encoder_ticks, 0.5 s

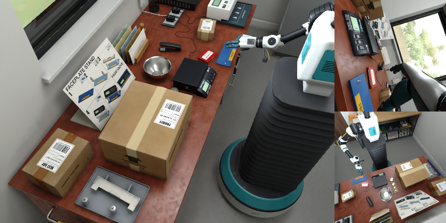R joints -42 53 105 -84 -23 100, 354 -391 125, 59 -40 -70, 80 42 43, 96, tips 15 -12 123, 24 105 124, 6 106 125, -10 40 66, -22 39 60. Torso joints 384. Base. Camera 363 1059 1284, 17 -59 -79, -96 -27 -1
1572,2654,3239,1088,1788,3186,96,15,-12,123,24,105,124,6,106,125,-10,40,66,-22,39,60,384,0,0,2048

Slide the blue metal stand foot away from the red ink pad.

1510,2652,3215,1128,1659,3366,96,15,-12,123,24,105,124,5,106,125,-10,40,66,-21,39,60,384,0,0,2048
